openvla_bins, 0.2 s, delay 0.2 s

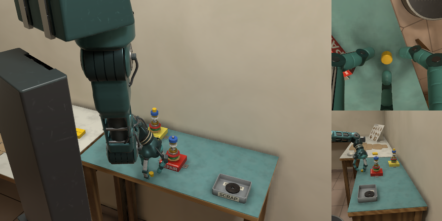R -59 246 1426, 2 87 50, -98 10 -14, 45, tips 0 -31 153, 27 15 152, -27 16 153. Base. Camera 949, -2 -87 -50

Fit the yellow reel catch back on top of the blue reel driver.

128 128 128 128 128 128 78 128 128 128 128 128 128 128 128 128 128 128 128
